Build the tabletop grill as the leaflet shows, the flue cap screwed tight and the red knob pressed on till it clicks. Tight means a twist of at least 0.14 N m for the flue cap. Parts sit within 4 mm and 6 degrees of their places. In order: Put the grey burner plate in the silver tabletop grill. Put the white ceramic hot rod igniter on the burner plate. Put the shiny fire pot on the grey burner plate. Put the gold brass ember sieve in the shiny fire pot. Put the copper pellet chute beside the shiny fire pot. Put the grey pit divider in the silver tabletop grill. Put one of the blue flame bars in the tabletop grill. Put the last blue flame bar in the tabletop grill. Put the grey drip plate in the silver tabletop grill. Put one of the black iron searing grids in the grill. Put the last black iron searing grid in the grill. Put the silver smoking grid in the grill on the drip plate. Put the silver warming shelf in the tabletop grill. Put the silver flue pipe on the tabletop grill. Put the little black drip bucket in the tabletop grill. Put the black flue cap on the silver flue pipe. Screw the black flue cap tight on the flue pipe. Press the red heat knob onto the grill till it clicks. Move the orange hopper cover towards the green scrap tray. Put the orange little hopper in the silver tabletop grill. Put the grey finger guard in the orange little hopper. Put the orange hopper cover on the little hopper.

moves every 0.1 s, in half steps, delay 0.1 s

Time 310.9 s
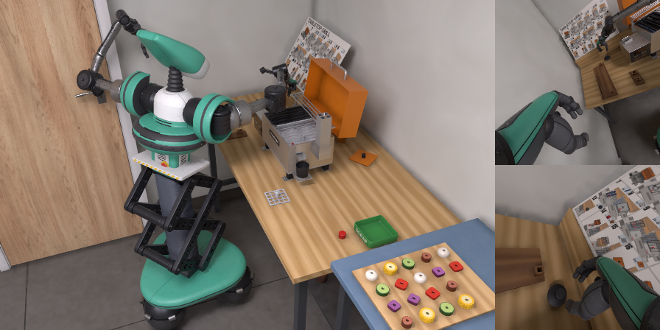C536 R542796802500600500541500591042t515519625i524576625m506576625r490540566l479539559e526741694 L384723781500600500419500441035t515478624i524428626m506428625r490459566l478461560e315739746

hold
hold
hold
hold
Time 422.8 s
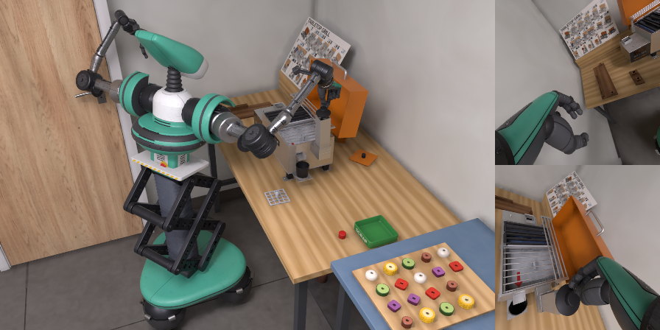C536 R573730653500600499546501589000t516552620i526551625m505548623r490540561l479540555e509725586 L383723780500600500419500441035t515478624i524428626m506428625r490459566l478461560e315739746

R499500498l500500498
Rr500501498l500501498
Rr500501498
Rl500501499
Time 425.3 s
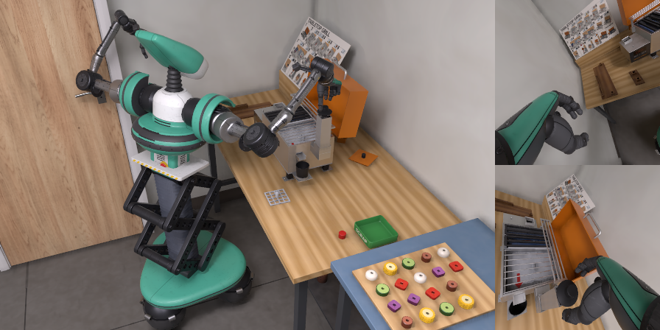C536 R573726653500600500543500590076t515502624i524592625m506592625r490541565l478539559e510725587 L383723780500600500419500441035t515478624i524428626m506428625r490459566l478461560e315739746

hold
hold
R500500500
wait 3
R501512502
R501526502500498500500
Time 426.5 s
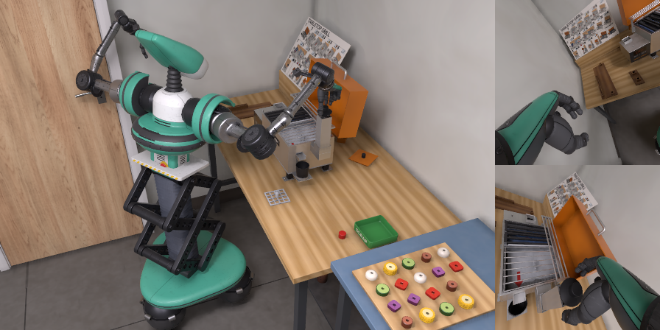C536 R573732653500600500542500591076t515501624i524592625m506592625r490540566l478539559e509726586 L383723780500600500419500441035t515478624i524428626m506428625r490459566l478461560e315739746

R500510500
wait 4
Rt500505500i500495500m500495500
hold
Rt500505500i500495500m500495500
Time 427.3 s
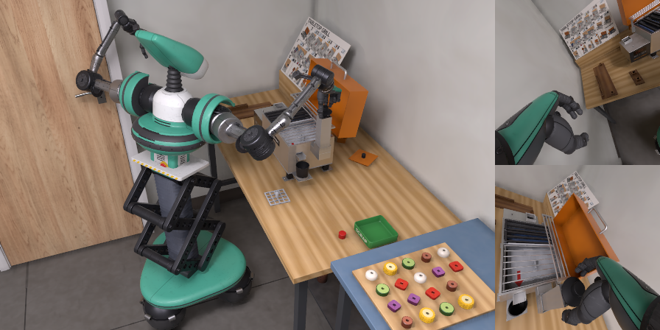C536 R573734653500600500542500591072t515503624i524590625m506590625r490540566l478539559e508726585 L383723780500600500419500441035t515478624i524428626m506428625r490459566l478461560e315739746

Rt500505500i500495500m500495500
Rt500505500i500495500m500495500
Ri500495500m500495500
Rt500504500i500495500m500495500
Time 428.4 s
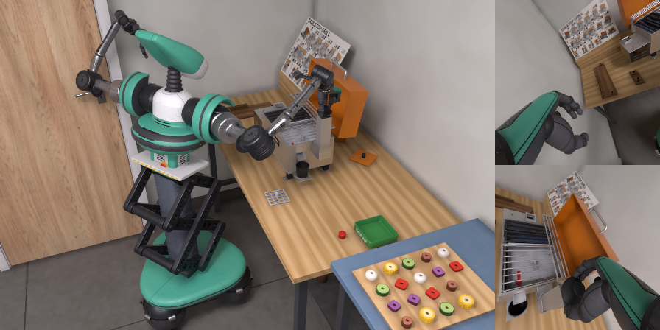C536 R573734653500600500542500591052t515512625i524578625m506579625r490540565l479539558e508726585 L383723780500600500419500441035t515478624i524428626m506428625r490459566l478461560e315739746

Rt502533493i498483497m500483496r500500497
Rm499482495r500500497l500500498
Rt502526495i498487498m499486497l500500498
Rt501509498i500496499m500493498r500500499l500500499
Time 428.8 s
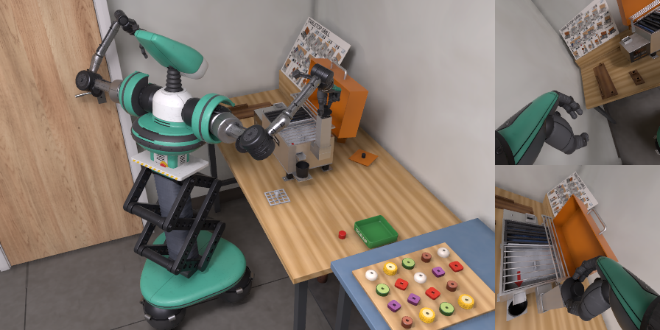C536 R573733653500600500542500591040t515520624i523573625m506576625r490540562l479540556e508726585 L383723780500600500419500441035t515478624i524428626m506428625r490459566l478461560e315739746

Rt500496500i501502500m501500499r500500502l500500501
Rt500495500i501503500m501501499r500500502
Rt500495501i500504501m500502500
Rt500495500i500505500m500503500
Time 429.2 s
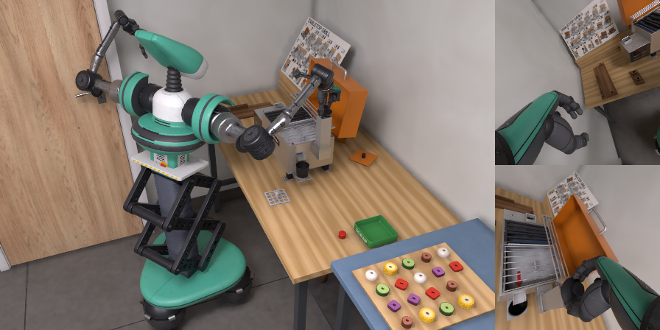C536 R573733653500600500542500591045t515516624i524575625m506577624r490540562l478540556e508726585 L383723780500600500419500441035t515478624i524428626m506428625r490459566l478461560e315739746

Rt500495500i500505500m500504500
Rt500489500i500511500m500510500r500500501l501500501
Rt500486500i500513500m500515500r500500502l500500502
Rt500488500i500509500m500510500
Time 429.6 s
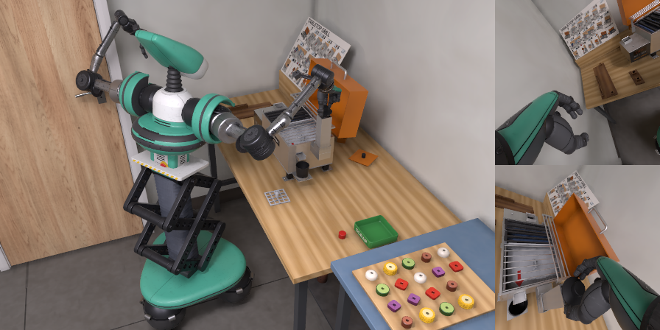C536 R573734653500600500542500591061t515508624i524584625m506584625r490540563l479540557e508726585 L383723780500600500419500441035t515478624i524428626m506428625r490459566l478461560e315739746

Rt500496500m500503500r500500502l500500502
Rt500502500r500500502
hold
Rl500499501
hold
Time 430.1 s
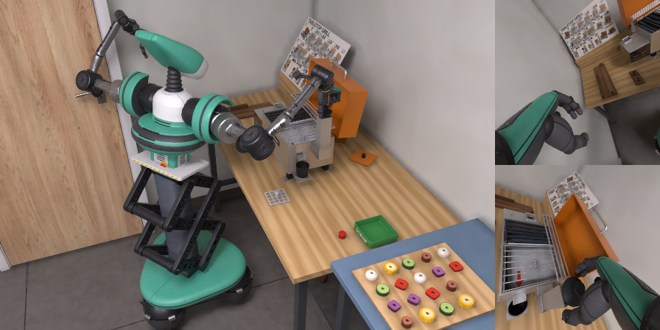C536 R573734653500600500542500591072t515503624i524590625m506590625r490540566l478539559e508726585 L383723780500600500419500441035t515478624i524428626m506428625r490459566l478461560e315739746

R500502500
R500504500
R500504500
hold
hold
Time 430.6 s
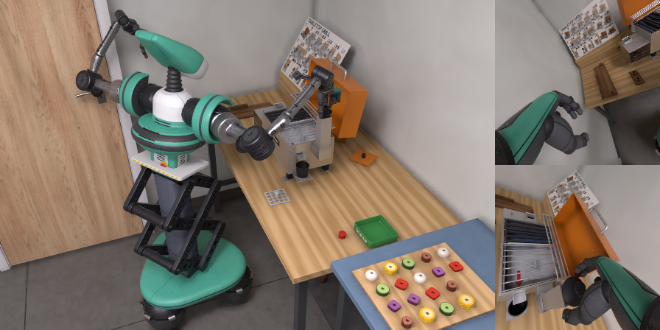C536 R573735653500600500542500591072t515503624i524590625m506590625r490540566l478539560e507726585 L383723780500600500419500441035t515478624i524428626m506428625r490459566l478461560e315739746

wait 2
Rt500505500i500496500m500497500
Rt500507500i500494500m500495500
Ri500494500
Rt500506500i500494500m500495500
Rt500506500i500494500m500495500
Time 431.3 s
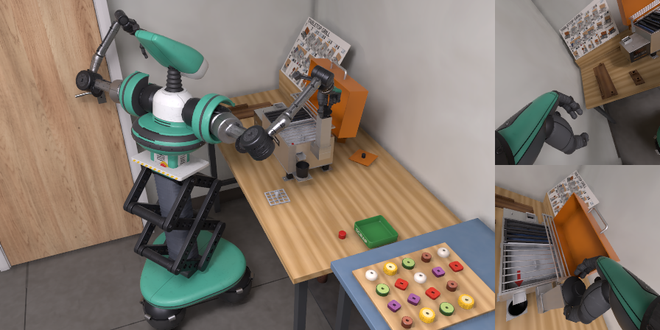C536 R573735653500600500542500591060t515510624i524583625m506585625r490540566l478539560e507726585 L383723780500600500419500441035t515478624i524428626m506428625r490459566l478461560e315739746

Rt500500501i500494500m500495500
R500500500i500495500m500495500
Ri500501500m500496500
Ri500502500m500496500
Rt500499499i499500500m500501500
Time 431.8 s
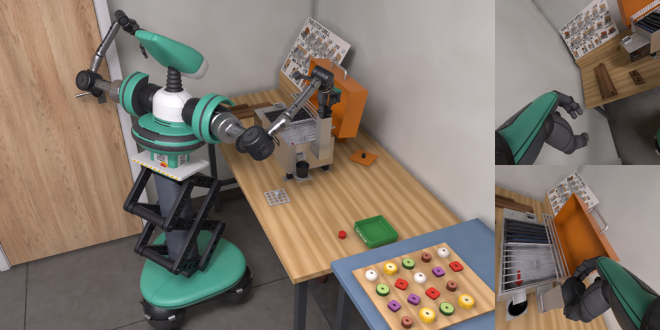C536 R573735653500600500542500591056t515509625i524581625m506579625r490540566l478539560e507726585 L383723780500600500419500441035t515478624i524428626m506428625r490459566l478461560e315739746

Rt500510499i499493499m500496499r500500499l501500499
Rt501522497i499488499m500491498r500500497l501500497
Rt502529495i499485498m500486497
Rr500500497l501500497
Rt502530494i499483497m499484496r500500497l501501497
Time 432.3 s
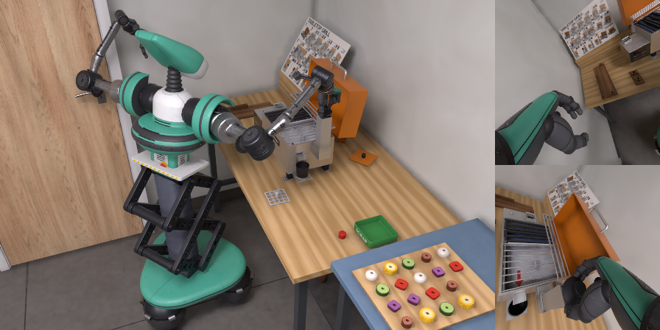C536 R573735653500600500542500591051t515512624i524578625m506578625r490540564l479539557e507726585 L383723780500600500419500441035t515478624i524428626m506428625r490459566l478461560e315739746

hold
R500500500500508500500i498484497r500500497l500500498
R500500500500514500500r500500497l500500498
hold
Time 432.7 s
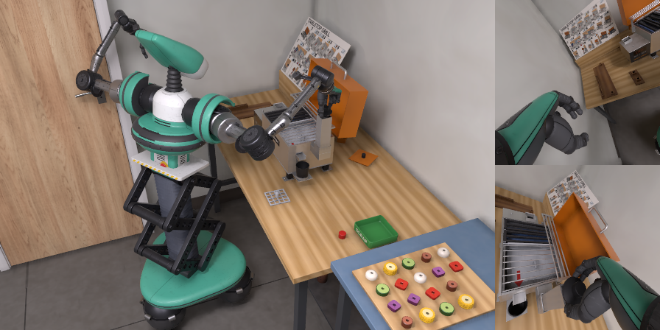C536 R573735653500600500544500590050t515512624i524576625m506577625r490540561l479540555e507726585 L383723780500600500419500441035t515478624i524428626m506428625r490459566l478461560e315739746

R500500500500504500500
Rt504530494r500501498l500501498
hold
hold
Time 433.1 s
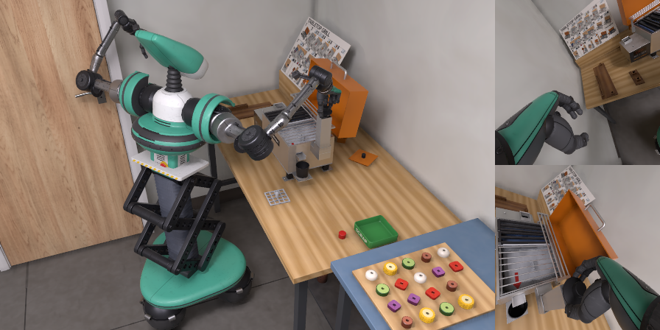C536 R573735653500600500548500588050t514511624i524576625m506577625r490540558l479540552e506726584 L383723780500600500419500441035t515478624i524428626m506428625r490459566l478461560e315739746

Rr499501499l500501499
hold
R502502499
Rr500502499
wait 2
R502502499500510500500
R502502499500516500500
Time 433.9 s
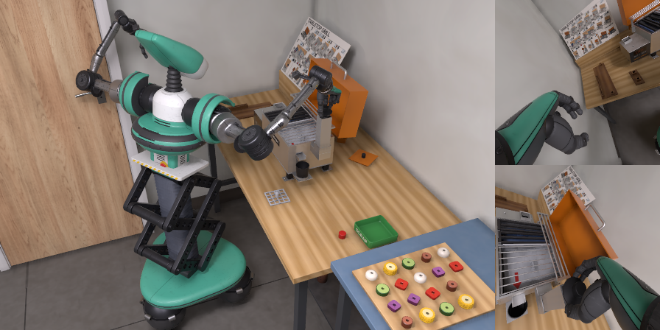C536 R573735653500600500548500588050t514511624i524576625m506577625r490543556l478542551e506726584 L383723780500600500419500441035t515478624i524428626m506428625r490459566l478461560e315739746

R501502497500512500500t506530494
hold
hold
R502502499500510500500t509530494m500485496
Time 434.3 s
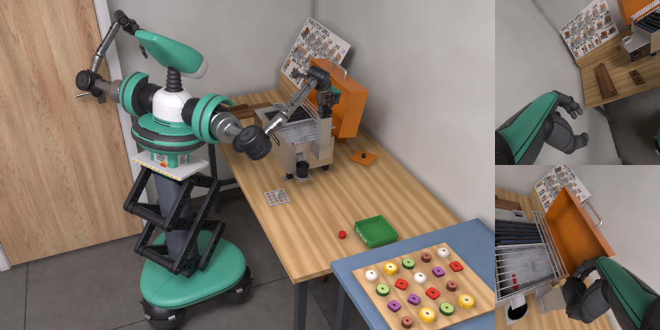C536 R573735653500600500553500585050t512512624i524576625m506578625r490543556l478542551e505725584 L383723780500600500419500441035t515478624i524428626m506428625r490459566l478461560e315739746

R502502499500516500500
R502502499500514500500
hold
Rt511531494m498484496
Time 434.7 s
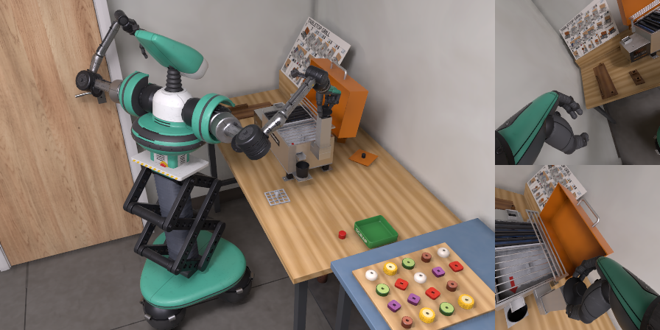C536 R573735654500600501559500581050t512512624i525575625m508578625r490543556l478542551e504724583 L383723780500600500419500441035t515478624i524428626m506428625r490459566l478461560e315739746

hold
Rt509523496i498489498m499488497
Rt503508500i499496500m500496500
Rt499500500i500501500m501500500
Rt499499500i500501500m500501500
Rt500499500i500502500m500502500
Rt500498500i500502500m500502500
Rt501496500i500507500m500506500r500499501l500499501
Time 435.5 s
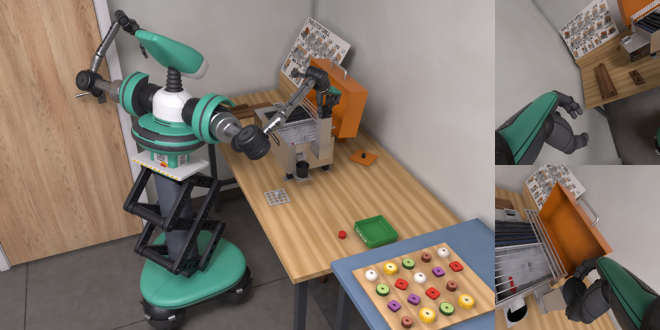C536 R573735653500600501559500580055t512509624i525578625m508580625r490543556l478542551e504724583 L383723780500600500419500441035t515478624i524428626m506428625r490459566l478461560e315739746

Rt502492500i499513500m499510500r500499502
Ri499513500m499511500r500498506l500499504
Rt502495500i499508500m499507500r500499504l500499504
Rt502499500r500499503l501499506
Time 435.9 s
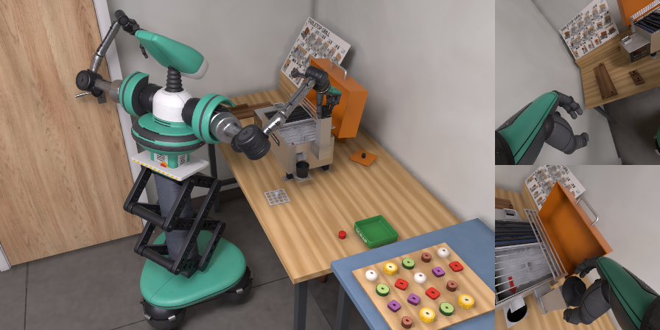C536 R574735653500600501560500580074t513502624i524591625m507591625r490541559l478540553e504724583 L383723780500600500419500441035t515478624i524428626m506428625r490459566l478461560e315739746

Rr500498503l500500503
Rr500498503l500500503
Rr500499503l500500502
R500496500
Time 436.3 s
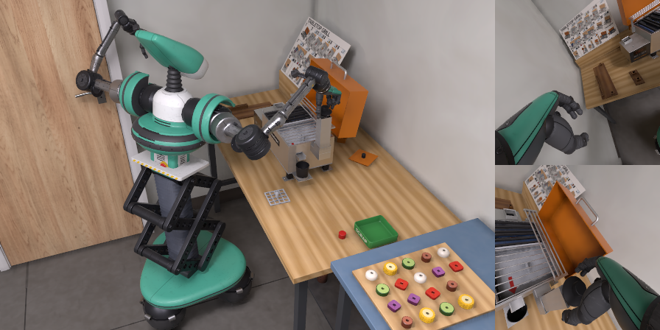C536 R573735653500600501560500580076t515501624i524592625m507592625r490539563l478540557e504724583 L383723780500600500419500441035t515478624i524428626m506428625r490459566l478461560e315739746

R499486498
R499472498r500501501
R500450500r500501501
R500438500r500501501l501499501
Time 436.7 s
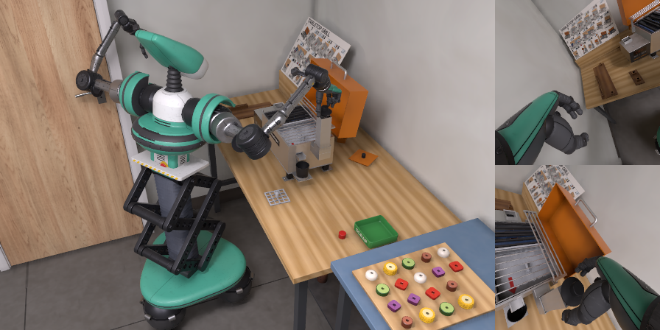C536 R573731653500600501560500580076t515501624i524592625m507592625r490540565l478540559e506723585 L383723780500600500419500441035t515478624i524428626m506428625r490459566l478461560e315739746

R498456501498500501500
Rr500500501
R500498500
hold
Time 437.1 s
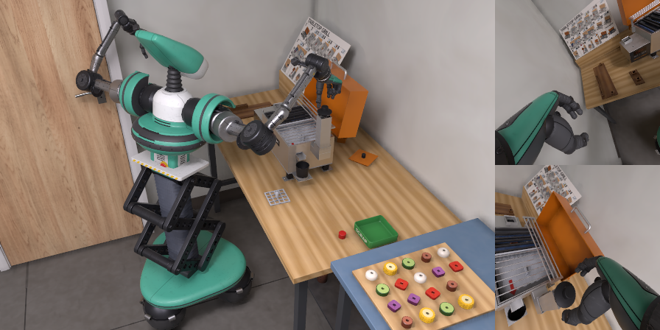C536 R573724653499600500560500580076t515501624i524592625m507592625r490540566l479539560e508722586 L383723780500600500419500441035t515478624i524428626m506428625r490459566l478461560e315739746

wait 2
R496490497t500506500i500495500m500494500
R493478495500498500500t500512500i500489500m500489500
R485476488500486500500t500513500i500488500m500488500
R475482482500474500500t500511500i500489500m500489500
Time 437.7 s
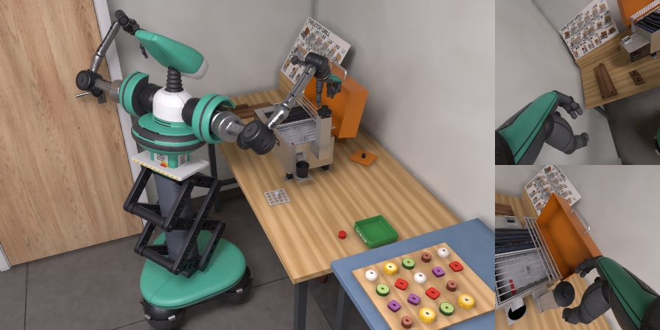C536 R572721652500600500559500581061t515509624i524585626m507585625r490540566l479539560e509722587 L383723780500600500419500441035t515478624i524428626m506428625r490459566l478461560e315739746

R470488477500468500500i500497500m500497500r500500499l500500499
R468494474500466500500t500499500i500499500m500498500r500501500
R466500475500466500500t500499500i500499500m500499500
R466502475500466500500t501510498i499492499m499493498r500500499l500501499
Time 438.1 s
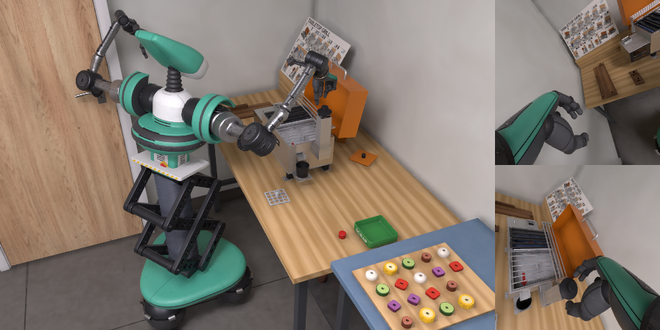C536 R566719648500600500539500592048t515515624i524579626m507578625r490540566l479539559e508724585 L383723780500600500419500441035t515478624i524428626m506428625r490459566l478461560e315739746

R467508477500466500500t500502500i500498500m500498500r499500500l500500501
R471514479500470500500t500507500i500497500m500497500l501500500
R481522485498480501500t499496501i500503500m500503501r500500501l500500501
R489524492499492503500m500502500
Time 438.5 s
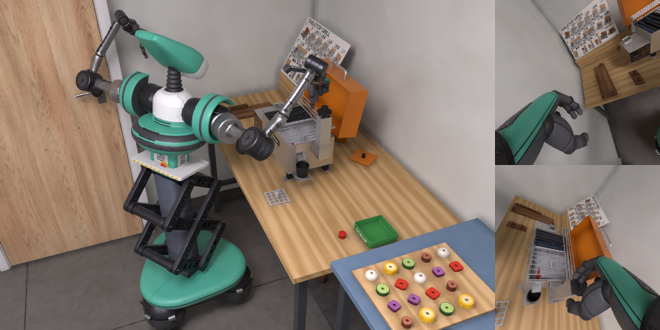C536 R560721643501600500517500599039t515521624i524575625m506574625r490540566l479539559e506728584 L383723780500600500419500441035t515478624i524428626m506428625r490459566l478461560e315739746

R495516498
hold
hold
hold
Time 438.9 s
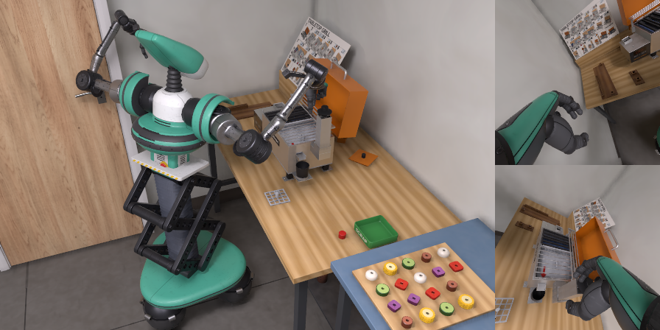C536 R559724642500600500515500599044t515517624i523577625m506577625r490540566l478539560e504728583 L383723780500600500419500441035t515478624i524428626m506428625r490459566l478461560e315739746

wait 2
B498497500
B495492500
B490485499
R503502492 B486480499
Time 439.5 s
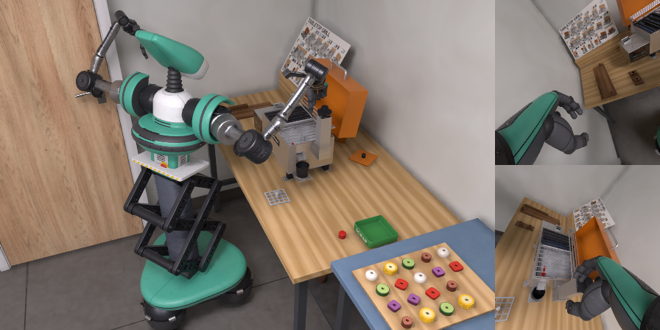C536 R559723641500600500515500599044t515517624i523577625m506577625r490540566l478539560e505728581 L384723779500600500419500441035t515478624i524428626m506428625r490459566l478461560e316739744

B482475499
B479470498
B476465498
B474462498
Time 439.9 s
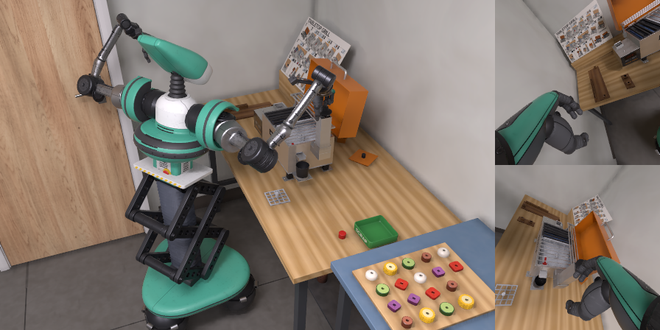C536 R564724627500600500516500599044t515517624i523577625m506577625r490540566l478539560e509728569 L389723766500600500419500442035t515478624i524428626m506428625r490459566l478461560e320739733

B473460498
B471459498
B471458498
B471458498
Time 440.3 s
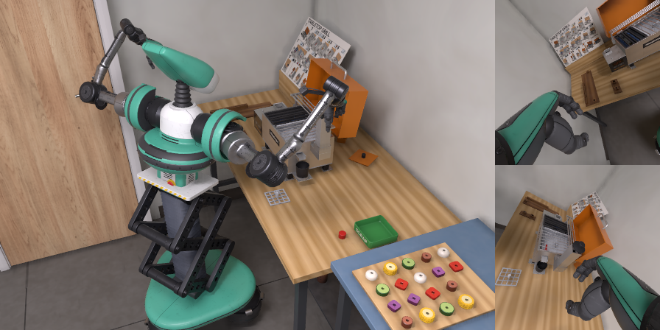C536 R572724604500600500517500599044t515517624i523577625m506577625r490540566l478539560e517728545 L398723744500600500418500442035t515478624i524428626m506428625r490459566l478461560e330739710

B472458498
B472461498
B475464498
B477468499
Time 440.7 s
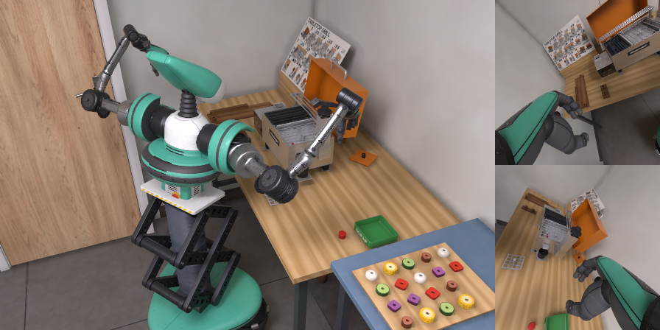C536 R579724584499600500517500599044t515517624i523577625m506577625r490540566l478539560e524728526 L406722725500600500418500443035t515478624i524428626m506428625r490459566l478461560e337739692

B481471499
B484477499
B488482499
B491488499
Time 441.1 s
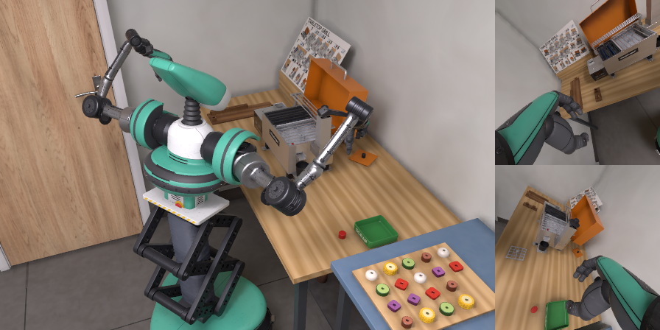C536 R583724573499600500517500598044t515517624i523577625m506577625r490540566l478539560e527728516 L410722714500600500418500443035t515478624i524428626m506428625r490459566l478461560e341739683

hold
hold
hold
hold
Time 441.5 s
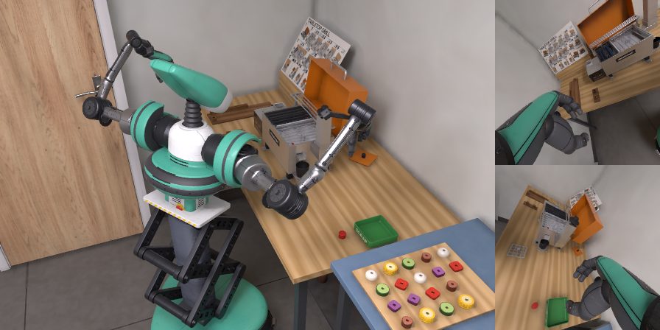C536 R584724571500600500518500598044t515517624i523577625m506577625r490540566l478539560e528728512 L411723713500600500418500443035t515478624i524428626m506428625r490459566l478461560e342739679

hold
hold
hold
hold
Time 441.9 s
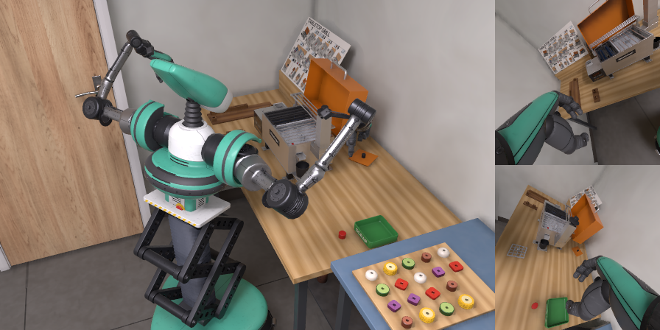C536 R584724571500600500518500598044t515517624i523577625m506577625r490540566l478539560e528728512 L411722712500600500418500443035t515478624i524428626m506428625r490459566l478461560e342739679

R499522503
R500550500
R501580497
R501600497
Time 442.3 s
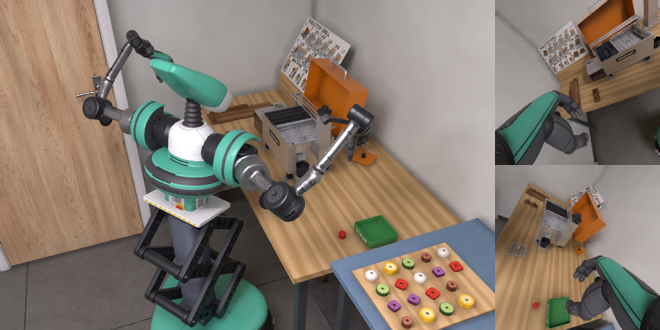C536 R584731571500600500517500598044t515517624i523577625m506577625r490540566l478539560e526730511 L411723713500600500418500443035t515478624i524428626m506428625r490459566l478461560e342739679

R502610499
R503612501
R501612502
R500612500
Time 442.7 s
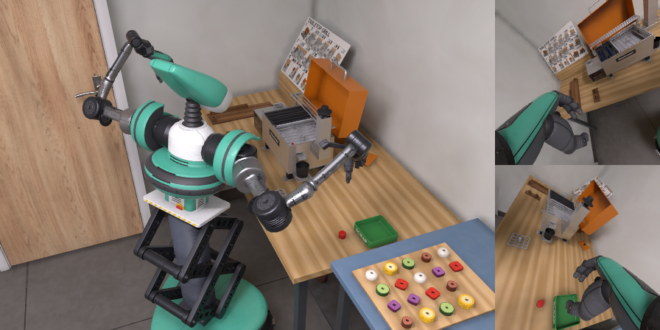C536 R584757571499600500517500598044t515517624i523577625m506577625r490540566l478539560e515737507 L411723712500600500418500443035t515478624i524428626m506428625r490459566l478461560e342739679

R502612499
R502612499
R502612499
R500612500
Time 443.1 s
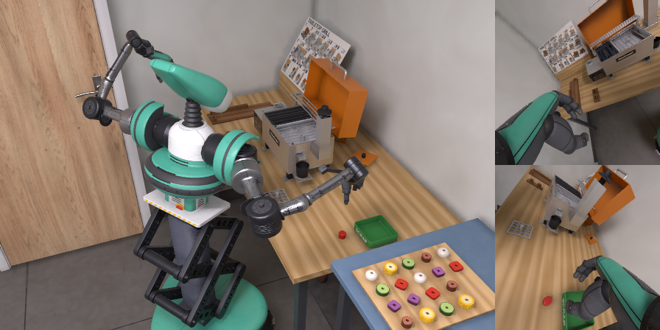C536 R584781571499600500517500599044t515517624i523577625m506577625r490540566l478539560e511740505 L411723712500600500418500443035t515478624i524428626m506428625r490459566l478461560e342739679

R500610500499502498500
R500608500
R500588500
R500564500
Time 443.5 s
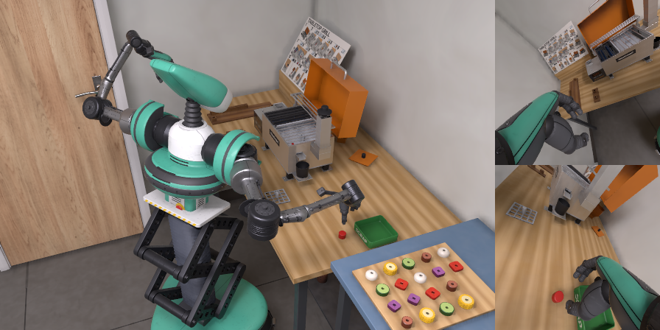C536 R584801571500600500518501598044t515517624i523577625m506577625r490540566l478539560e510742505 L411723712500600500418500443035t515478624i524428626m506428625r490459566l478461560e342739679

R500534500
hold
hold
hold
hold
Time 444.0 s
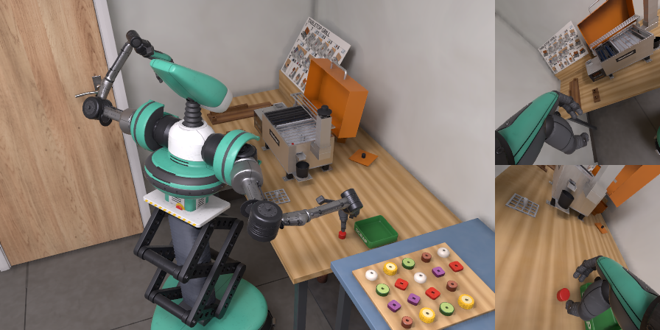C536 R584807571500600500518500598044t515517624i523577625m506577625r490540566l478539560e511743506 L411723712500600500418500443035t515478624i524428626m506428625r490459566l478461560e342739679

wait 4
R500498500
hold
hold
hold
R500522500e501516502
R501542497e504520503
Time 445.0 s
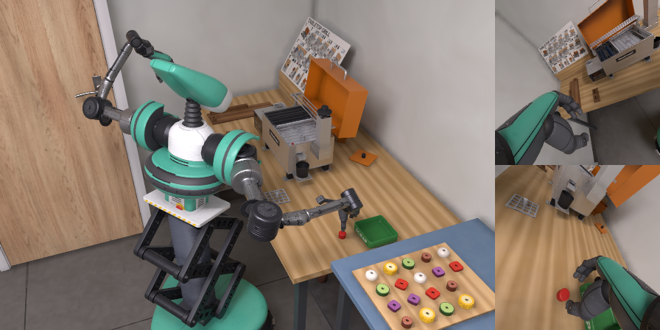C536 R584808571500600500518500598044t515517624i523577625m506577625r490540566l478539560e511744506 L411723712500600500418500443035t515478624i524428626m506428625r490459566l478461560e342739680

R501548497503500501500e506516503
R500540500
R500536500
R500530500
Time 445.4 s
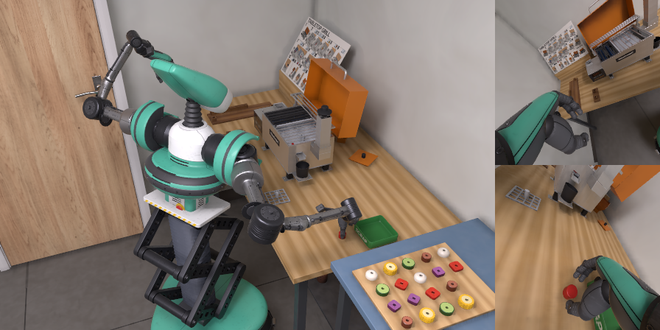C536 R584816570500600501518499598044t515517624i523577625m506577625r490540566l478539560e512747506 L411723712500600500418500443035t515478624i524428626m506428625r490459566l478461560e342740680

R500518500
R500506500
hold
hold
Rt500503500i500498500m500498500
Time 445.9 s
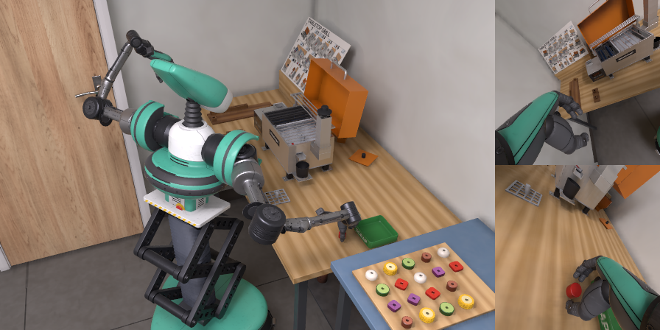C536 R584820570500600501518499598044t515517624i523577625m506577625r490540566l478539560e513747507 L411723712500600500418500443035t515478624i524428626m506428625r490459566l478461560e342740680

Rt500506500i500496500m500495500
hold
Rt500505500i500496500m500495500
Rt500504500i500496500m500495500
Rt500504500
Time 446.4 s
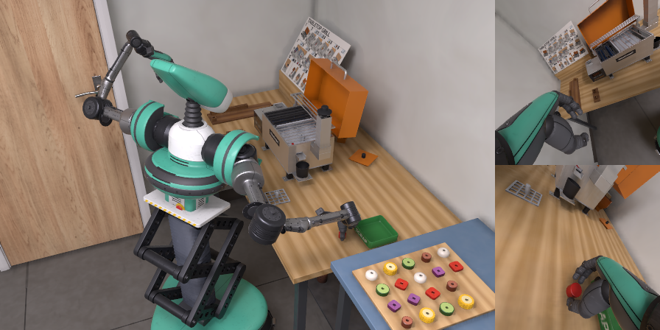C536 R584820570500600501518499598034t515523624i523573625m506571625r490540566l478539560e513747507 L411723712500600500418500443035t515478624i524428626m506428625r490459566l478461560e342740680

Rt500504500i500496500m500495500
Rt500504500i500496500m500495500
Rt500505500m500495500
Rt500500499i500496500m500501500
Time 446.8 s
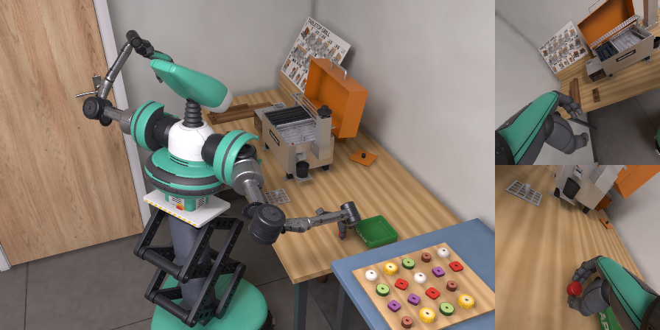C536 R584820570500600501518499598025t515527625i523568625m506566625r490540566l478539560e513747507 L411723712500600500418500443035t515478624i524428626m506428625r490459566l478461560e342740680

Rm500501500
Rt500502499i500501500m500498499
R500498500t501517496i499495498m500491497r500500498l501500499
R500484500t503529491i499489497m499486495r500500497l501500497
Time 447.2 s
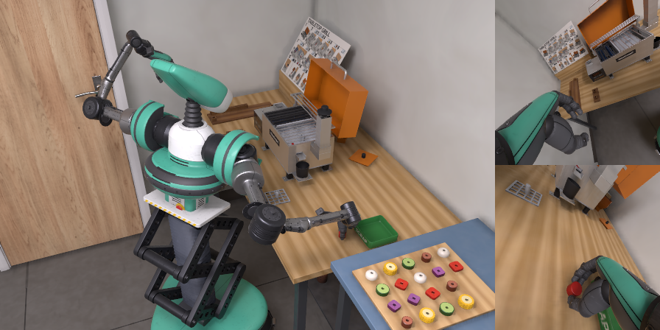C536 R584820570500600501518499598024t515527624i523566625m506565625r490540566l478539560e513747507 L411723712500600500418500443035t515478624i524428626m506428625r490459566l478461560e342740680

R500474500t503528490i499487496m499486494
R500478500t502527490m499486494r500500497l501500497
Ri498486495r500500497l501500497
Rt502525491
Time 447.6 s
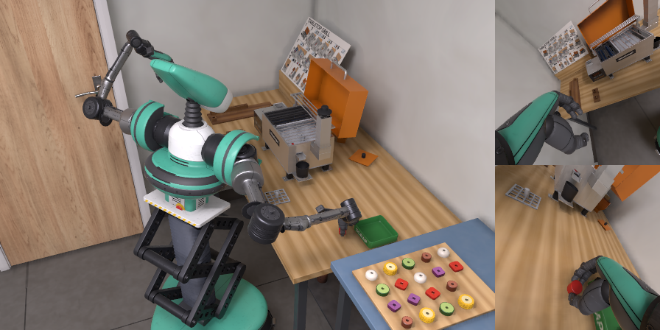C536 R584816570500600501518499598019t516531624i524566625m506564625r490540563l479539557e512746506 L411723712500600500418500443035t515478624i524428626m506428625r490459566l478461560e342740680

R500500500i498487496r500500497l500500498
R500496500l500500498
R500476500
R500452500r500501497l500501498
